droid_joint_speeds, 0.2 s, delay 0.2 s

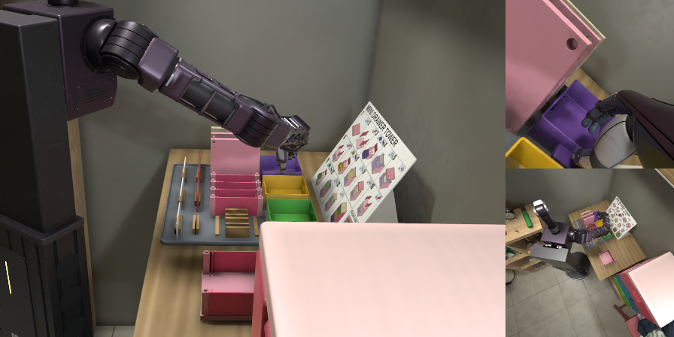R joints 45 41 -57 56 94 -35 -46, 591 -256 847, 10 7 -99, 81 57 13, 27, tips 13 19 104, 20 59 105, 6 59 105, -8 34 55, -18 33 50. Torso joints 757. Base. Camera -747 -944 1525, 78 46 -42, 53 -85 5

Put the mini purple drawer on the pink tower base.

[0.14, -0.25, 0.02, -0.36, 0.02, -0.07, -0.15, 0.66, 0.000, 0.000, 0.000, 0.000, 0.000, 0.000, 0.000, 0.000, 0.000, 0.000, 0.000, 0.000, 0.000, 0.000, 0.000, 0.000, 0.000, 0.000, 0.00]
